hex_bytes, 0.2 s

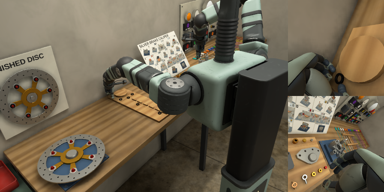R 284 439 1226, 0 100 0, 31 0 95, 23, tips 13 21 104, 20 58 105, 5 57 105, -9 34 55. L -251 652 1189, 0 100 -1, 37 -1 -93, 18, tips 14 -17 90, 14 -60 90, 5 -37 62, -8 -34 55. Base. Camera 1511, -4 49 87, 100 8 0

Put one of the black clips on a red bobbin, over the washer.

805803803800800800B608008008008008008008008008008008008007FF7FC804800800800DA58067D37FC8078337FE800800800800800800800800800
